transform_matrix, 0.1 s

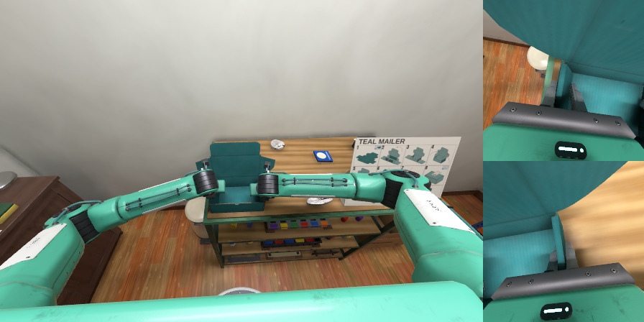R 555 -113 34, 47 -1 -88, 0 -100 1, 9. L 563 98 54, 48 1 -88, 0 -100 -1, 27. Base. Camera 136 -4 661, 71 -3 -71, -5 -100 0
right matrix: 0.883 0.000 0.470 0.555 0.006 -1.000 -0.011 -0.113 0.470 0.013 -0.883 0.034; gripper: 0.009
left matrix: 0.879 0.005 0.477 0.563 0.001 -1.000 0.007 0.098 0.477 -0.006 -0.879 0.054; gripper: 0.027
base: 0.000 0.000 0.000

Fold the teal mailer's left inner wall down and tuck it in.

right matrix: 0.874 0.002 0.486 0.555 0.011 -1.000 -0.016 -0.112 0.486 0.019 -0.874 0.032; gripper: 0.008
left matrix: 0.880 0.006 0.476 0.563 0.003 -1.000 0.008 0.101 0.476 -0.006 -0.880 0.052; gripper: 0.015
